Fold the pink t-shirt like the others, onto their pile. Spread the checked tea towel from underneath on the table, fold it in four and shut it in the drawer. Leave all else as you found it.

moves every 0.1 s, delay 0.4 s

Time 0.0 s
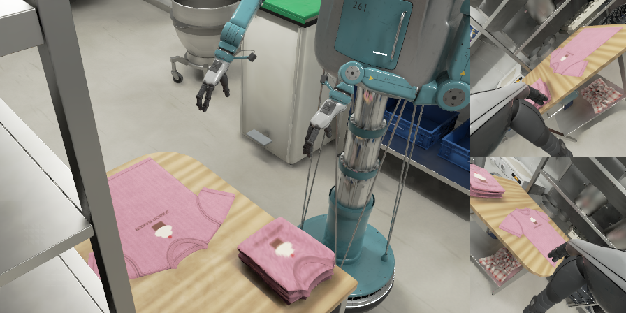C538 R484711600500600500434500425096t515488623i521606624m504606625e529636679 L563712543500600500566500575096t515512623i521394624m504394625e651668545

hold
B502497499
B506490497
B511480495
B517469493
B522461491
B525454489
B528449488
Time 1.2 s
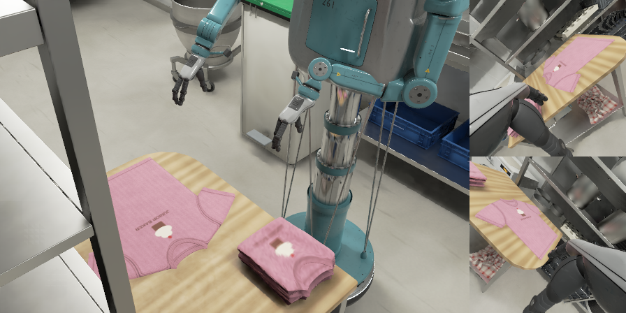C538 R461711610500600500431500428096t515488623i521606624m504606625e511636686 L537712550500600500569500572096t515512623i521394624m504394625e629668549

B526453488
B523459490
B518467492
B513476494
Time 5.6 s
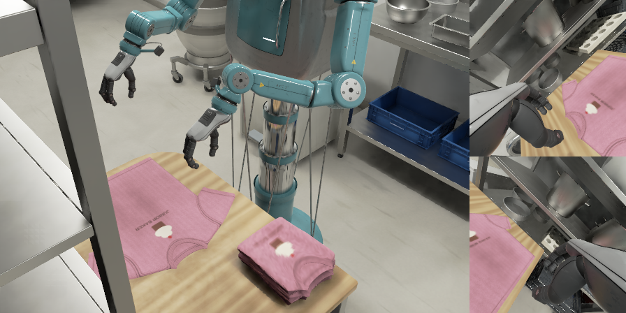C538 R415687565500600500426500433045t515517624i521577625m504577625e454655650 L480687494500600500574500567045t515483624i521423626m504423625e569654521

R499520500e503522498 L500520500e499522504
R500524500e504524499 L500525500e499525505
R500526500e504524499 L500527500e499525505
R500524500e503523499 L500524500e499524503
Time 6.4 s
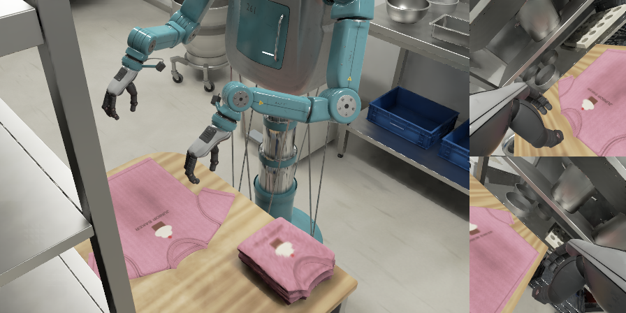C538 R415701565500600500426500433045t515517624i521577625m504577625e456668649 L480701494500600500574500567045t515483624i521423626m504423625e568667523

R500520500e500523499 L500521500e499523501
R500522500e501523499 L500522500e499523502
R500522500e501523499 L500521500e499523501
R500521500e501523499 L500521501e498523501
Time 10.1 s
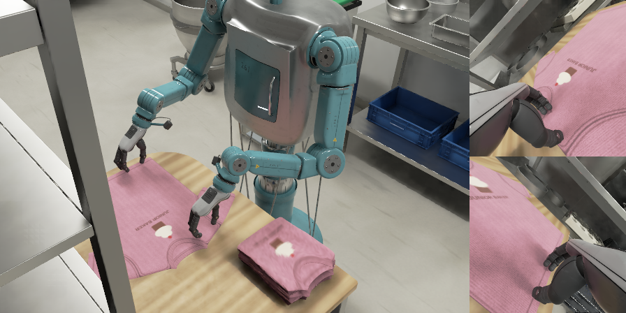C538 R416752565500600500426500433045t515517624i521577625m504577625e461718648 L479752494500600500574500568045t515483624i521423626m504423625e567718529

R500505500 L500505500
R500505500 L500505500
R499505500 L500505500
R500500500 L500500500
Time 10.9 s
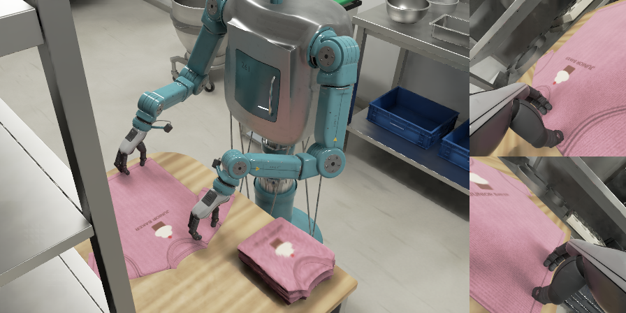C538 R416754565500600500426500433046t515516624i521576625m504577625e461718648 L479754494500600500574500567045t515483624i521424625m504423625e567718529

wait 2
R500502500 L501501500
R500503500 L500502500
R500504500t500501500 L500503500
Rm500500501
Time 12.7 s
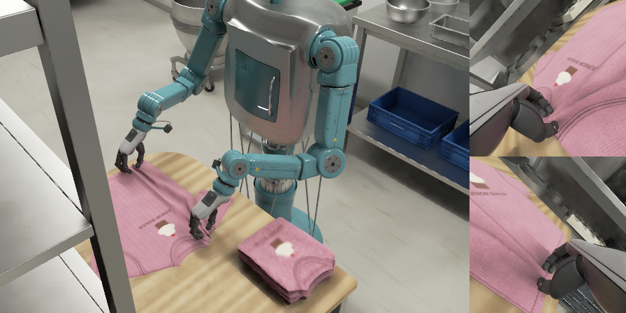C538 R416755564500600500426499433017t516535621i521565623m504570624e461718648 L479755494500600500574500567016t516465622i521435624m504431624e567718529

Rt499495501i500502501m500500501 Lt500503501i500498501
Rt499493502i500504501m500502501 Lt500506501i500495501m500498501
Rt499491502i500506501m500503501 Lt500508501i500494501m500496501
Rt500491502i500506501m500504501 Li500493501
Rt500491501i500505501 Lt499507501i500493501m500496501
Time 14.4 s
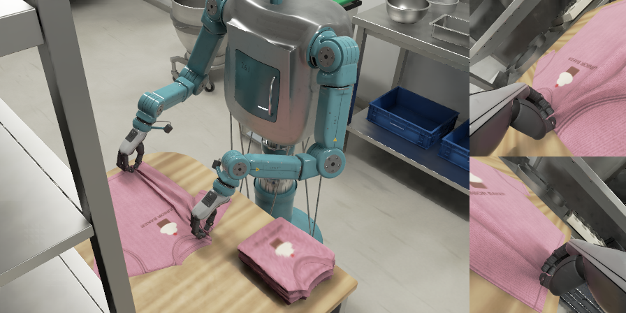C538 R416755565500600499426500433002t516543620i521559623m504562623e462718648 L479755494500600500574500567003t516458620i521441623m504439623e567718529

Ri500493498 Lm500503500
Rt502514494i500488496m500495498 Lt501485494i500512496m500505499
Rt502516493 Lt502484493i500513495m500506498
R500504501i500487495m500495498 Lt502483493
Rm500495499 Li499514495
hold
R500504500t501516493 Lt501482492m500506498
Ri499486495m501495498
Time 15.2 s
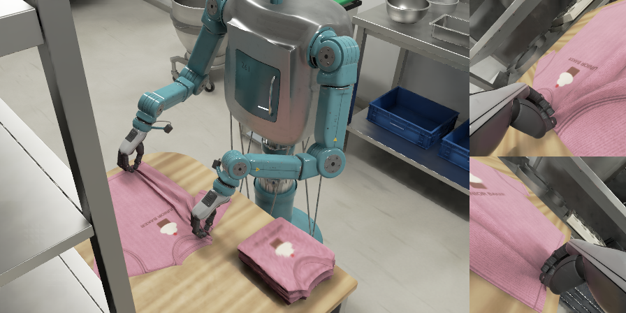C538 R416755565500600499426499433000t517544621i521558624m504558623e462718648 L479755494500600500574501567001t517458621i522442624m504441624e567718529

Rt501517492 L501504501i499514495
Lm501506498
Li499515494
Lt501481492m500507497
R500503500 L500503500i498515494m500507497
R499500500t501518492 L499500500
R498496499 L498497499t501480491i498516494
R497492498i499486494m500495498 L497493497
R497489497i499485494m500494498 L497489497m500507497
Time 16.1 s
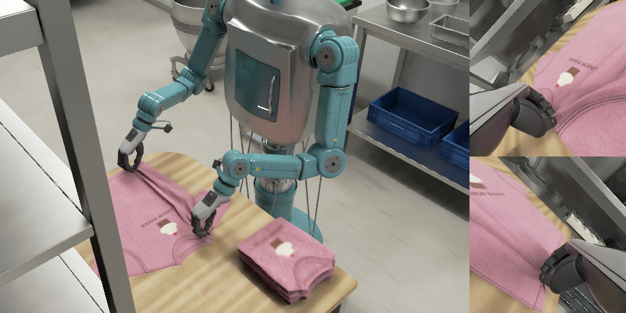C538 R416755565500600499426499433000t517544621i521558624m505557623e462718648 L479755494499600500574501567001t517458622i522442624m504442624e567718529

R497488497 L497488497i500517493
R496488498501500500500t501518492 L497488497
R496488498i499484494 L497488497
R496488497 L497488497t502479491m501507497
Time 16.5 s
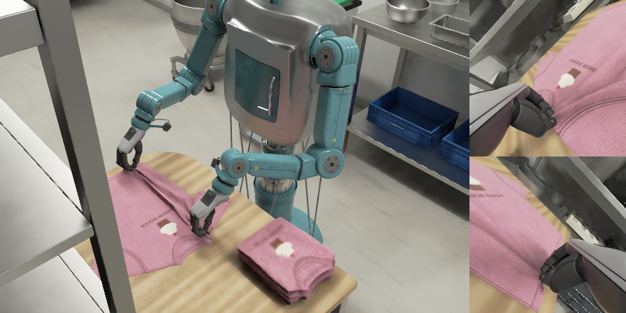C538 R415752564500600500426500433000t517544621i521558624m505557623e461718647 L478753494500600500574500567001t516458622i520442625m504443624e566718529

R497488497t501519491m500495498 L497488497
R497489498 L497489497
R497491498i498484493m500495498 L498491497t502479490m500508497
R497493499 L498493498
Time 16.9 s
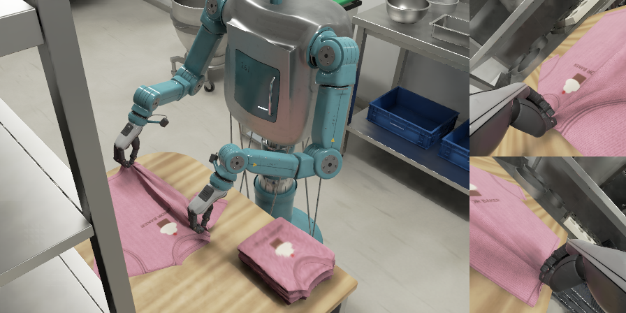C538 R413747563500600501426501433000t517544622i522558625m504555623e458717645 L477747492500600500574500567001t516458622i521442625m504443624e564717527

Li499518493
R500499500i499483493
hold
Lt502478490m501508496
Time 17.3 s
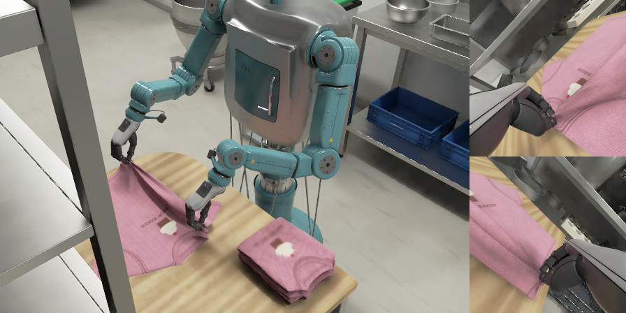C538 R412743562500600501426500433000t517545622i522558625m504554623e456716643 L476743491500600500574500567000t516458623i521442625m504443625e562716525

hold
Rt501519491 Li500518492
hold
L500500499
hold
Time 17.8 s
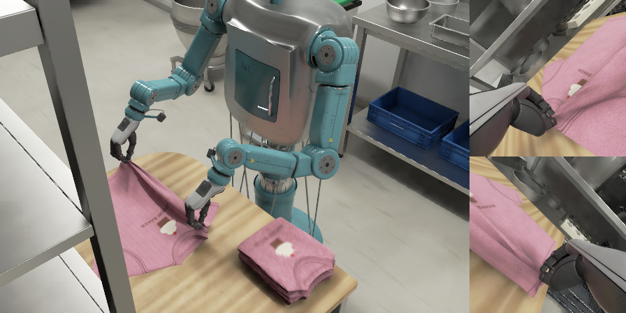C538 R412742562500600501426501433000t517545622i522558625m504554623e456715642 L476742491500600500574500567000t516458623i520442625m504443625e561716525

Rm500495498
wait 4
Rm501496498
hold
hold
R498496498 L498496498
R496491496 L496491496
R494488495 L494487495
R493487495 L494486494
R492486494 L493485494
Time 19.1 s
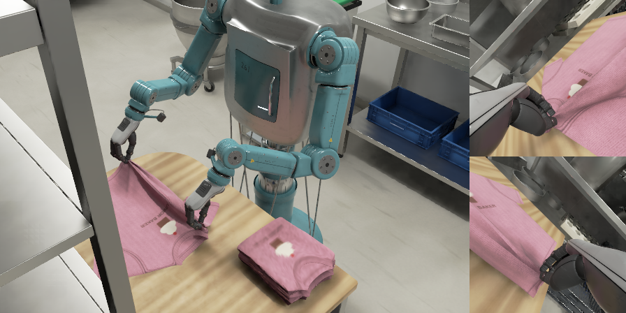C538 R412742562500600501426501433000t517547621i522558625m504553623e456715642 L476742491500600500574500567000t517458623i522442625m505443625e561716525

R492484493 L492484493
R492482493 L492483492
R491482493 L492482492
R491482492 L491481492
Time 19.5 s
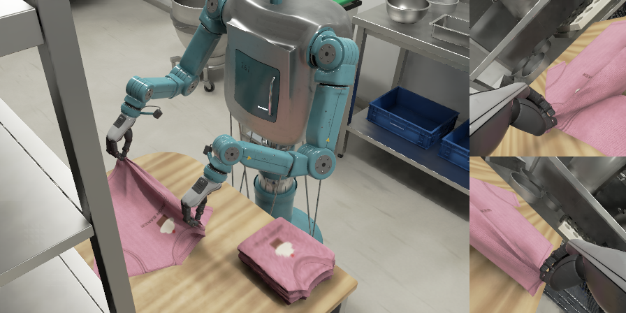C538 R409737560500600501426501433000t517547621i522558625m504553623e454714640 L473737489500600500574500567000t517458623i522442625m505443625e558714523

R491481492 L491481492
R491481492 L491481492
R491481493 L491481492
R491481492 L491481492
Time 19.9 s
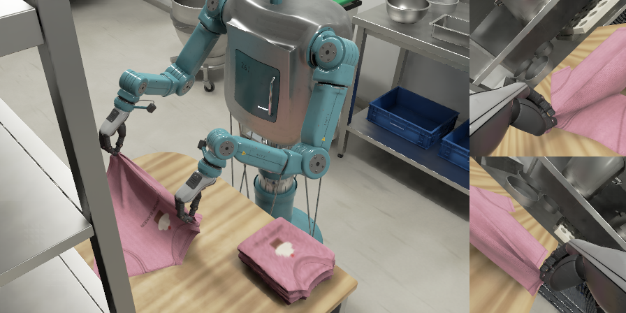C538 R406730557500600501426501433000t517547621i522558625m504553623e450711635 L470729485500600500574500567000t517458623i522442625m505443625e553711520

R491482492 L492482492
R491483493 L492483492
R492483494 L492483492
R492484494 L493484493
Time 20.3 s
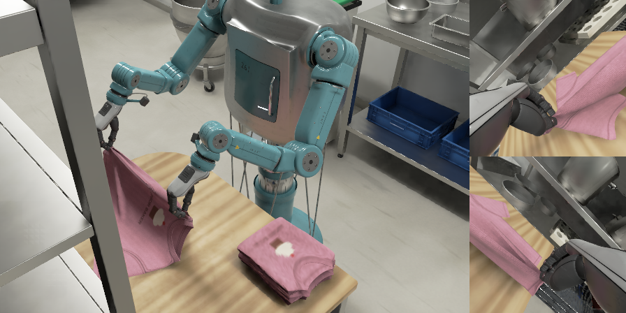C538 R402721553500600501426501433000t517547621i522558625m504553623e446707629 L466721482500600500574500567000t517458623i522442625m505443625e547707516

R493486494499501500500 L493486494
R494488495 L494488495
R495489496 L495489496
R497494497 L498493497
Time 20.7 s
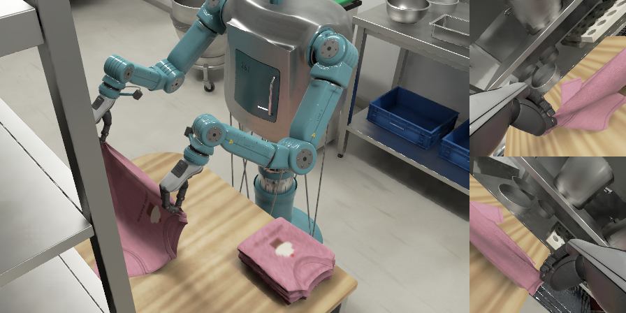C538 R398714550500600501426501433000t517547621i522558625m504553623e442702625 L463714479500600500574500567000t517458623i522442625m505443625e542702513

hold
R500500500 L500500500
hold
hold
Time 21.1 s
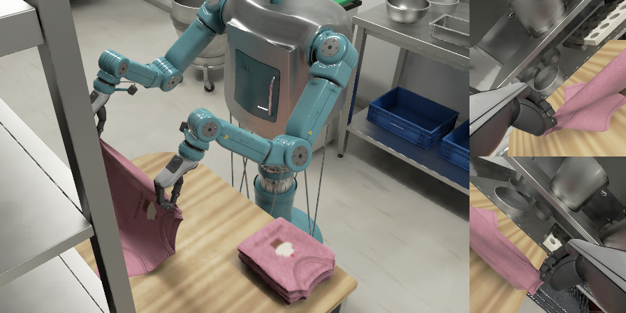C538 R396709548500600500425500433000t517547621i522558625m504553623e440698621 L460709477500600500574500567000t517458623i522442625m505443625e538698511

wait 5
R497503497499500501500 L497504497499500501500
R494507495498500503500 L494507494498500502500
R493510494497499504500 L493510494497500503500
R493510494497499504500 L494510494496500504500
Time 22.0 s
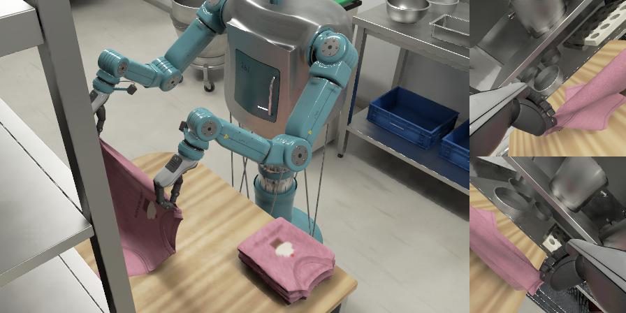C538 R396709548500600500425500433000t517547621i522558625m504553623e440698621 L460709476500600500574500567000t517458623i522442625m505443625e538697511

R494510494496500504500 L495511494496500505500
R495511495495500505500 L495511495496500505500
R497512497495500506500 L497512497495500505500
R498512499496500506500 L499512499495500506500
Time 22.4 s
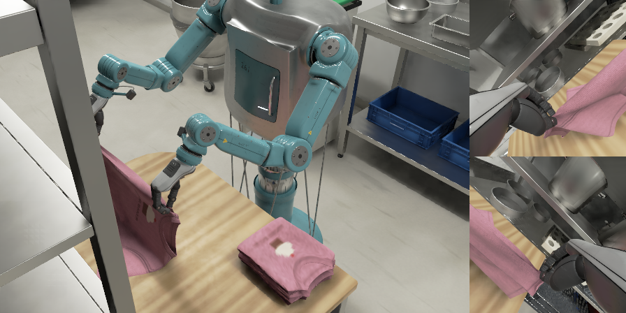C538 R393712546496600497426495433000t517547621i522558625m504553623e441699621 L458712474497600497574504567000t517458623i522442625m505443625e538698512

R501512502496500505500 L502512501496500505500
R505511504496500504500 L505512503496500504500
R509511508496500504500 L508511508496500504500
R511511511496500504500 L511511511496500504500
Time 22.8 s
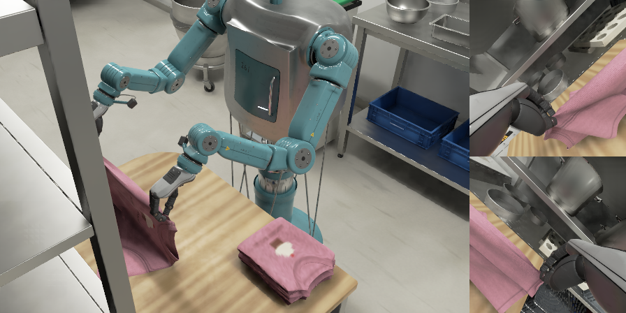C538 R391717544489599491427485434000t517547621i522558625m504554623e443702624 L456717472490599490574514566000t517458623i522442625m505443625e541702514

R513511512496500504500 L513511512496500504500
R513511512497500504500 L514511512497500504500
R513512511497500503500 L513512511497500504500
R511512510497500503500 L511512510497500503500
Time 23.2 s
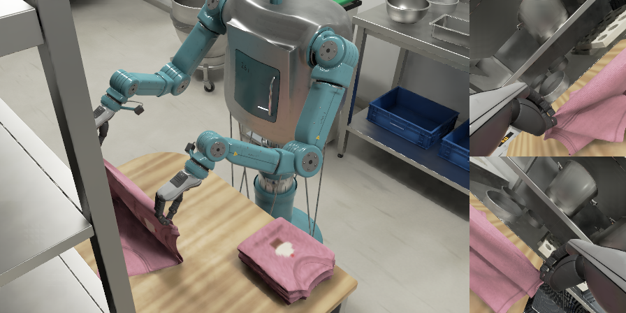C538 R393722546483597485428477435000t517547621i522558625m504554623e447707629 L458722474483597485572523565000t517458623i522442625m505443625e547707517

R510512510498500503500 L510512510498500503500
R510511510498500502500 L510511510498500502500
R510511509498500502500 L510511508498500502500
R510511509498500502500 L510511508498500502500
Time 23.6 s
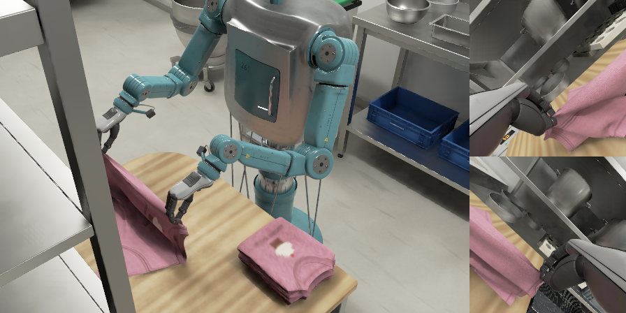C538 R399726551478595480429470436000t517547621i522558625m504554623e453713638 L463726479478595480571530564000t517458623i522442625m505443625e556713522

R509510508498500502500 L509510508498500502500
R508510508498500502500 L508509508498500502500e515504507
R507509507498500502500 L508509507498500502500
R507508507499500502500 L508508507498500502500
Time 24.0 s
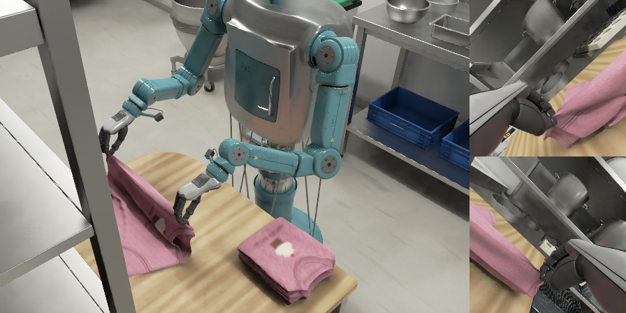C538 R403731555474594477431465437000t517547621i522558625m504554623e458717644 L467731483474594477570535563000t517458623i522442625m505443625e563717527

R507507506499500502500 L507507506499500502500
R506506505 L505506505499500501500
R503504503 L503504503
L501502501
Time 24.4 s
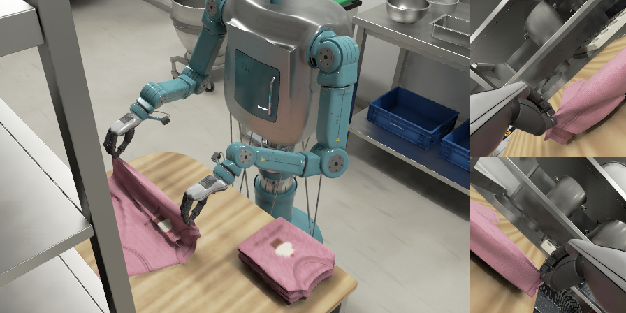C538 R406735558471592474432461438000t517547621i522558625m504554623e463719650 L471735486472592474569539562000t517458623i522442625m505443625e569718530

hold
hold
hold
hold
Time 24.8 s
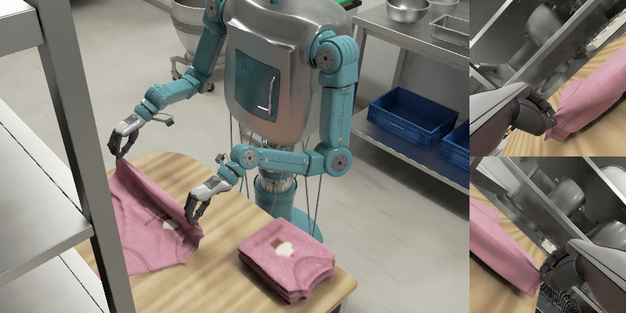C538 R408737560470592473432460438000t517547621i522558625m504554623e466720653 L473737488470592473568540561000t517458623i522442625m505443625e573720533

R502503502499500501500 L502503502499500501500
R505507503498500502500 L504507504499500502500
R507509505498500502500 L506510505499500502500
R507510506498500501500e509501510 L508510506498500502500
R508511507498500501500e510501511 L508510507498500502500
R509510508498500502500e514502511 L509510508498500502500
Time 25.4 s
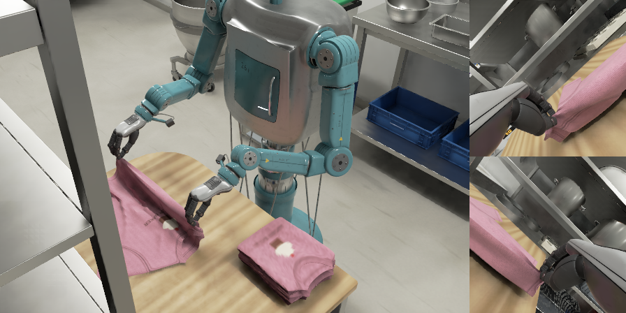C538 R409738560469591473433459439000t517547621i522558625m504554623e467720653 L473738488470591472568541561000t517458623i522442625m505443625e573720534

R510508509498501502500e516502511 L511509509499500502500
R511507510498501502500 L512507510499500502500
R513506511498500502500 L512505511498500502500
R513505512 L513505512
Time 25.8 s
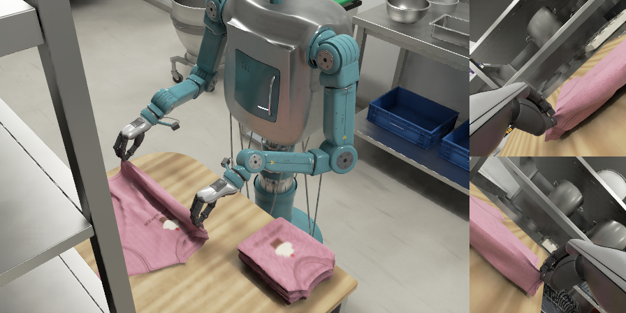C538 R412742563467590470434456440000t517547621i522558625m504554623e471721657 L476742491467590470567544560000t517458623i522442625m505443625e578721538

R514505512499500501500 L514505512499500501500
R514504512499500502500 L513504512499500501500
R513505512499500502500 L513504512498500501500
R512506512 L513506512499500501500
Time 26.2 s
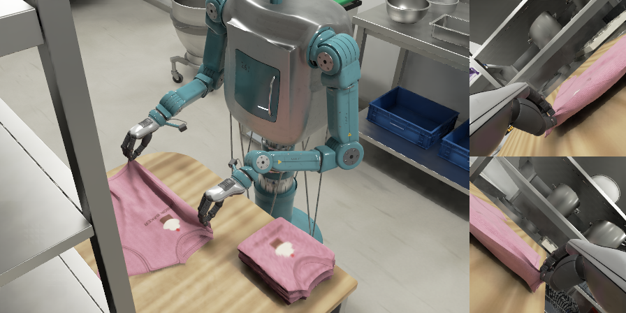C538 R417745567465588468435452441000t517547621i522558625m504554623e478721662 L481745495464588468565548559000t517458623i522442625m505443625e584721544

R512507511 L512507511
R511507510 L511507509
R510507508 L509507508
R509507508 L509507508
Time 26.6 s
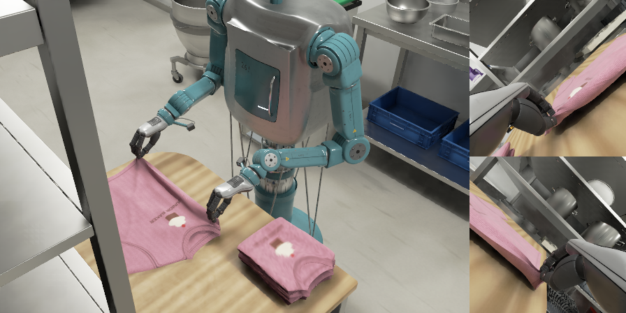C538 R422747572463586466436450442000t517547621i522558625m504554623e486721668 L487747500463587467565550558000t517458623i522442625m505444625e590721551

R508506507 L508506507
R506505506 L506505506e506498507
R503504503 L503504504e504499504
R501502501 Le502500501
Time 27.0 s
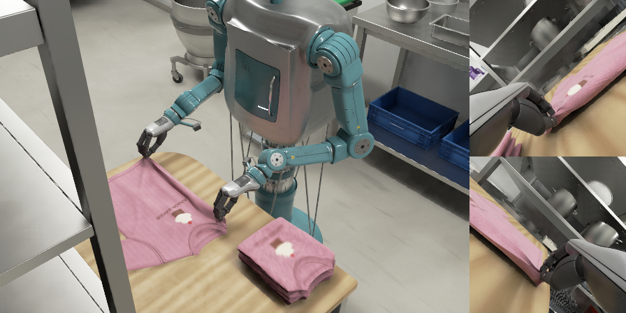C538 R427750576463586466436450442000t517547621i522558625m504554623e492720671 L491750504463587467564550558000t517458623i522442625m505444625e594720556

L500500500
hold
hold
Rt501514493i498485494m500497498 L500500500t501481491i498516493m500506497
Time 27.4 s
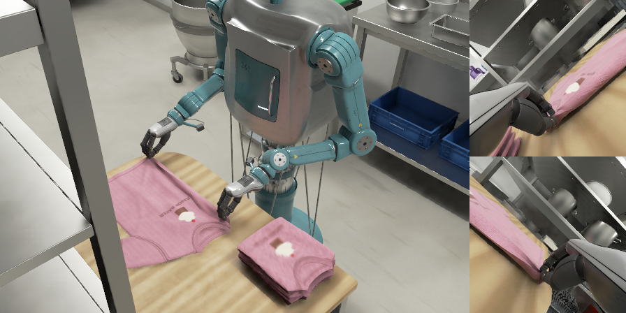C538 R429752578463586466436450442000t517547621i522558625m504554623e496719673 L494752506463587467564550558000t517458623i522442625m505444625e596719559

Rt500501498i498495497m500504500 Lt500495497i499506497m500499499
Rt499485503i499505500m500511502 Lt498510501i500495500m500492501
Rt499480503i499509500m500513502 Lt499516502i501491500m500489501
Rt499478503i500511501m500511502 Lt499518502i500489501m500490501
Rt499488502i500507501m500505501 Lt499511501i500493500m500495500
Rt500496500i500502500 Lt500504500i500498500
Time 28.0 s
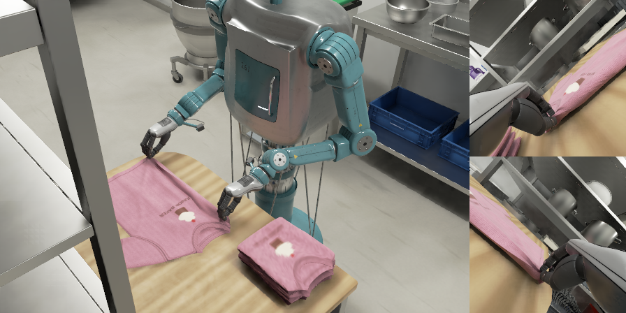C538 R429752578463586466436450442000t517547621i522558625m504554623e496719673 L494752506463587467564550558000t516458623i520442625m504443625e597719559

hold
Ri500499500 Lt500499500
hold
hold
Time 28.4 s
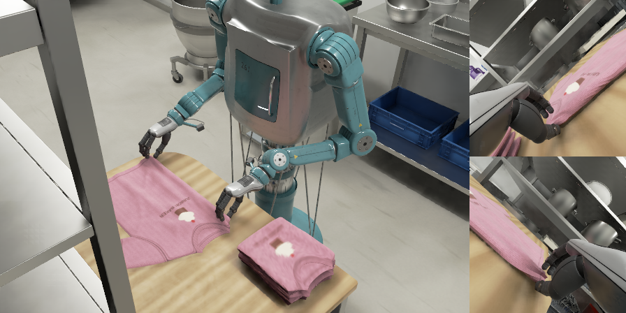C538 R429752578463586466436450442027t515526624i521568625m504567625e496719673 L494752506463587467564550558027t515474624i521432626m504432625e597719559

R500494501501500499500t500497500i500503500m500503499 L500494500501500499500t500503500i500497500m500497500
R500488501502500497500t500493500i500507500m500507499 L500487500502500497500t500507500i500493500m500493500
R499484500504500495500 L499483499504500495500
R498483498505500494500m500504500 L498483498505499494500
R496482496506500493500 L496482497506499493500
R494482494507500492500 L494482495507500492500
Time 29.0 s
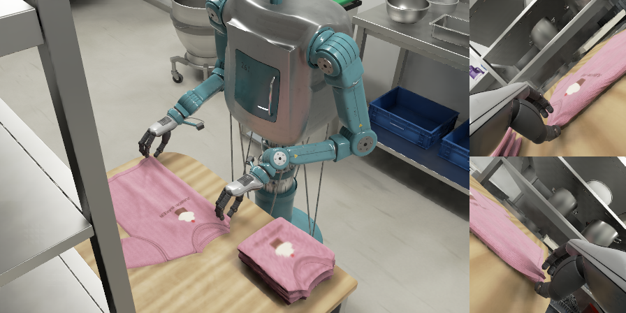C538 R429750578464587467435451442029t515525624i521568625m504569625e495719673 L494750506464587468565549559029t515475624i521431625m504431625e597719558

R491482491508500491500 L490483491508501492500
R488484488508500492500e465502475 L488484488508500492500
R486486486507500492500 L486485487507500492500
R485487486506500493500 L485487487506500493500
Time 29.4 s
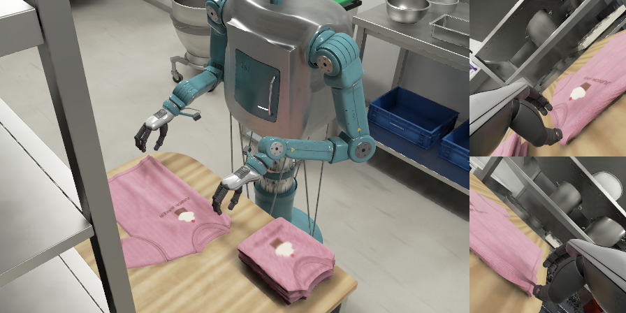C538 R428743578472592474431462438040t515519624i521574625m504574625e486719673 L493743506472593474568538562040t515481624i521426625m504426625e594720551

R485488486506499493500 L485489487506500494500e470496477
R487491487505499495500 L487492488505500495500
R492495492502500497500 L492495493
L497498498501500499500
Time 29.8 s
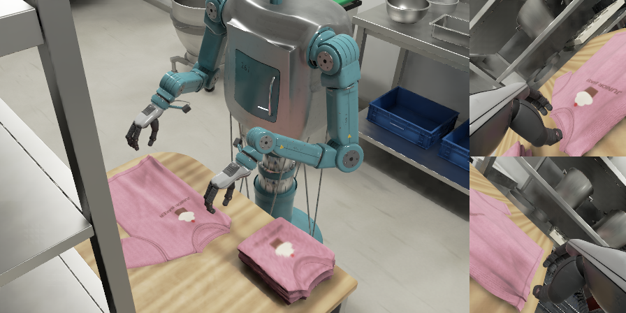C538 R423737573483597485427477435040t515519624i521574625m504574625e473720663 L488736501483597485572523565040t515481624i521426625m504425625e582721540

hold
hold
hold
hold
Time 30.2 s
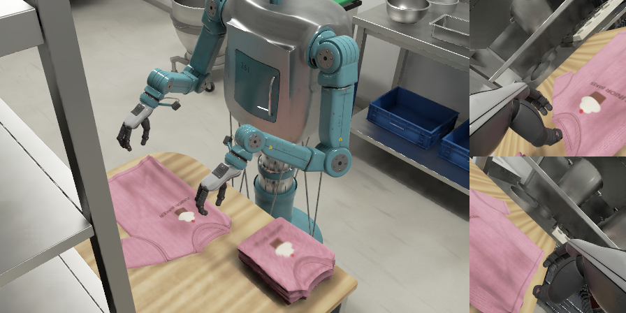C538 R419734569490599490427486434040t515519624i521574625m504574625e464719653 L484734497489599490573515566040t515481624i521426625m504425625e572719532

R493501493501500499500 L493500493500500499500
R486501486502500498500 L486501486501500498500
R481502481503500498500 L481503482502500498500
R481504480503500497500 L480504481503500497500
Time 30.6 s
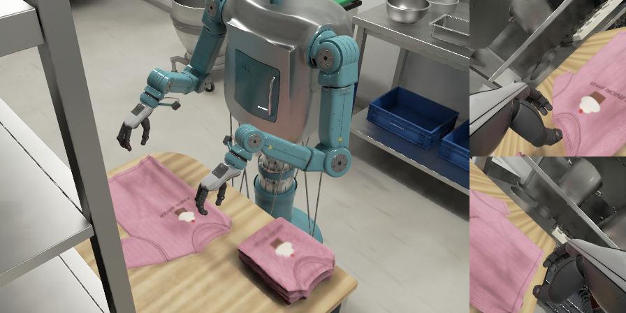C538 R419734569490599490427485434040t515519624i521574625m504574625e464719653 L484734498489599490573514566040t515481624i521426625m504425625e572719532

R480506480503500497500 L479506481503500497500
R480508480503500497500 L480508481503500497500
R482510482503500497500 L481510482503500497500
R484511484503500497500 L483511483503500497500
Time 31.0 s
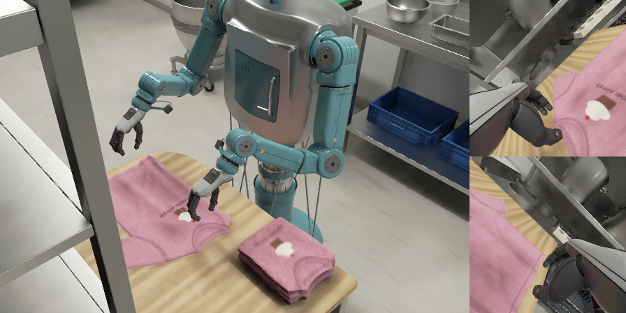C538 R413735563492599493426490433040t515519624i521574625m504574625e460718646 L478735492492599493574511567040t515481624i521426625m504425625e566718529

R486513486502500497500 L485513486502500497500
R489515488502500498500 L488515489502500498500
R492518491e493494495 L490518492
R493520493e491495501 L492520493e498496495
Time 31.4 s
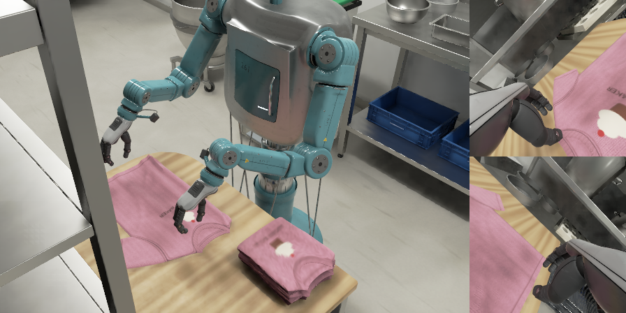C538 R406738555497600498426497433040t515519624i521574625m504574625e455714636 L470738484497600498574504567040t515481624i521426625m504425625e556714524

R494520496e495498501 L495520495e502496492
R497518497 L497518496e502497495
R499511498 L499511498
L500504500
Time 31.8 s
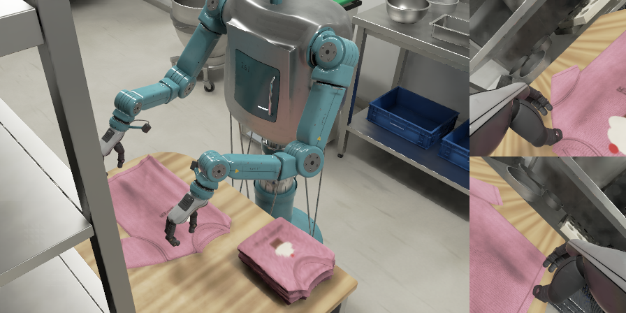C538 R401745550500600501426501433040t515519624i521574625m504574625e451711630 L465745480500600500574500567040t515481624i521426625m504425625e549711522

R500501500
hold
hold
R500501500 L499501500
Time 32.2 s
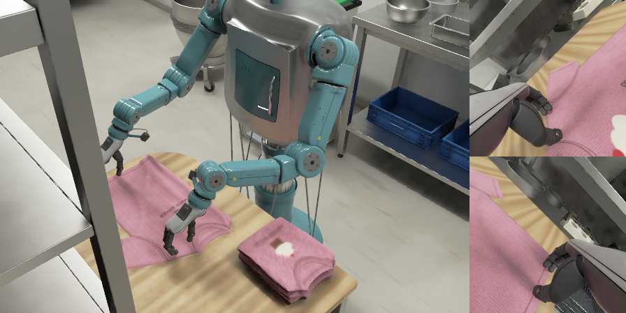C538 R400752549500600501426500433040t515519624i521574625m504574625e450710630 L463751478500600500574500567040t515481624i521426625m504425625e549710520

R500502500 L499503500
R500504500 L500504500
R500505500 L500505500
R500505500 L500505500
R500505500499500500500 L500505500
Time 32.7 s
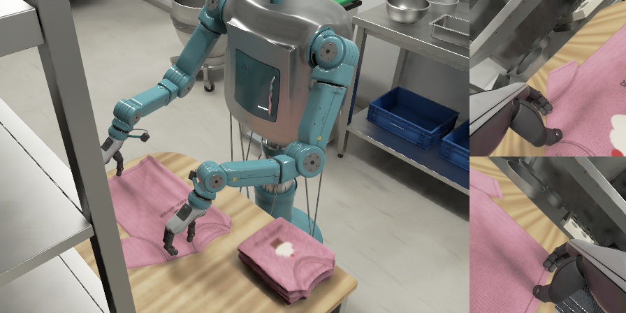C538 R400752549500600501426500433040t515519624i521574625m504574625e451710630 L463752478500600500574500567040t515481624i521426625m504425625e550710520

R500504500 L500505500
R500505500 L500505500
R500500500 L500500500
Rt500500501
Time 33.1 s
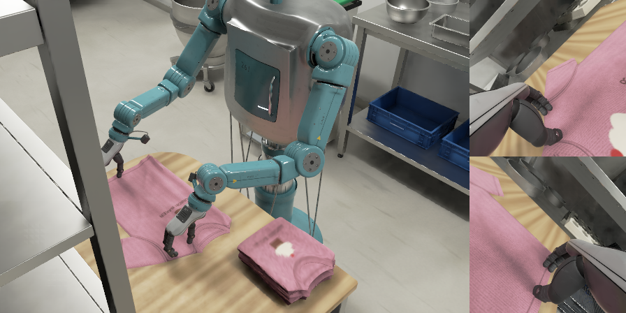C538 R400754549500600500426500433040t515519624i521574625m504574625e451710630 L463754478500600500574500567040t515481624i521426625m504425625e549710520

hold
hold
hold
hold
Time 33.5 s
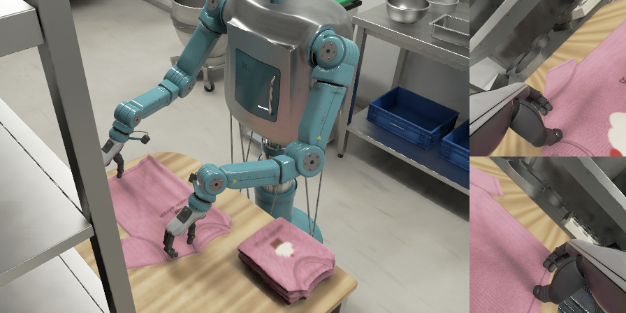C538 R400754549500600500426500433040t515519624i521574625m504574625e451710630 L463754478500600500574500567040t515481624i521426625m504426625e549710521

R500501500
R500502500 L500502500
R500503500 L500503500
L500503500
R500504500
L500504500
Rt500502499 Lt500498500
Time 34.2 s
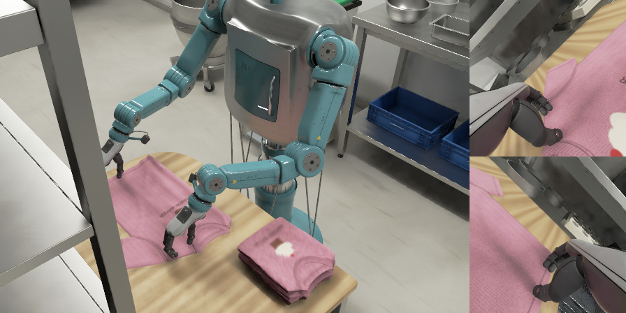C538 R400754549500600500426500433040t515520625i521574625m504574625e451710630 L463754478500600500574500567040t515481624i521426625m504426625e549710521

Rt501508499i500496500m500499500 Lt501492499i500504500m500502500
Rt501513498i500492499m500497500 Lt501486498i500508499m500504499
Rt501517497i499490498m500495499 Lt501483497i500510498m500505499
R500504500t502520495i499487497m500493499 Lt501481495i499513497m500507498
Rm500493499 L501504500t501486496m500506499
Rt501506498i500495499 Lt500493498i500506499
Rt499498502i500500501 L501503500t500502502i500500501m500502501
